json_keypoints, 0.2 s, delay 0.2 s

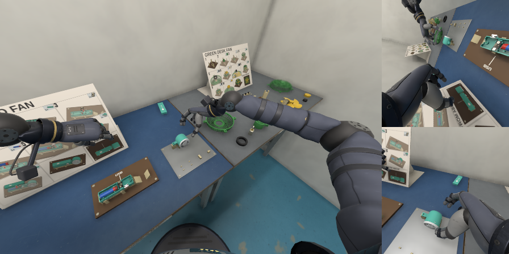R 523 -6 92, -27 44 -86, 85 53 0, 66, tips 15 7 124, 24 87 125, 6 87 125, -10 41 66, -21 39 59. L 439 319 125, 43 16 -89, -35 94 0, 29, tips 15 -16 124, 15 -77 125, 6 -44 74, -10 -40 66, -22 -39 59. Base. Camera 131 -3 503, 70 -3 -72, -4 -100 0
{"right": {"points": [555.5, -58.4, 194.7, 486.4, -28.6, 91.9, 558.8, 16.9, 92.0], "thumb": [14.7, 6.6, 124.1], "index": [23.6, 87.1, 125.2], "middle": [6.3, 87.0, 125.4], "ring": [-9.5, 40.6, 66.3], "little": [-21.2, 38.5, 59.2]}, "left": {"points": [388.3, 300.4, 231.5, 430.7, 342.2, 124.5, 447.9, 296.3, 124.6], "thumb": [15.2, -16.2, 124.2], "index": [15.1, -76.8, 125.2], "middle": [6.5, -43.8, 74.3], "ring": [-9.8, -39.9, 65.6], "little": [-21.6, -39.3, 59.0]}, "base": [0.0, 0.0, 0.000]}

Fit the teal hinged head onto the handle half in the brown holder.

{"right": {"points": [545.1, -40.5, 163.5, 476.0, -11.6, 60.5, 548.3, 33.8, 60.1], "thumb": [14.7, 6.4, 124.1], "index": [23.6, 87.4, 125.2], "middle": [6.3, 86.8, 125.3], "ring": [-9.6, 40.6, 66.4], "little": [-20.7, 38.8, 58.7]}, "left": {"points": [388.2, 300.4, 231.4, 430.7, 342.3, 124.4, 447.9, 296.2, 124.5], "thumb": [15.3, -16.2, 124.2], "index": [15.2, -76.1, 125.1], "middle": [6.5, -43.8, 74.4], "ring": [-9.8, -39.9, 65.8], "little": [-21.5, -39.3, 59.1]}}
